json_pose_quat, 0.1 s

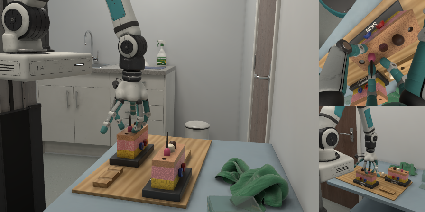R 422 65 902, -5 3 -100, 99 15 -5, 36, tips 0 -26 146, 112 -36 129, 16 21 147, -14 20 147, -112 -36 129. Camera 960 -821 1170, -43 88 -19, 90 45 2
{"arm": {"position": [0.422, 0.065, 0.902], "rotation": [0.029, -0.651, -0.759, 0.006], "gripper": 0.036, "thumb": [0.000, -0.026, 0.146], "index": [0.112, -0.036, 0.129], "middle": [0.016, 0.021, 0.147], "ring": [-0.014, 0.020, 0.147], "little": [-0.112, -0.036, 0.129]}}

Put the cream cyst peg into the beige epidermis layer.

{"arm": {"position": [0.422, 0.066, 0.909], "index": [0.111, -0.036, 0.129], "middle": [0.016, 0.021, 0.146], "ring": [-0.015, 0.020, 0.147]}}
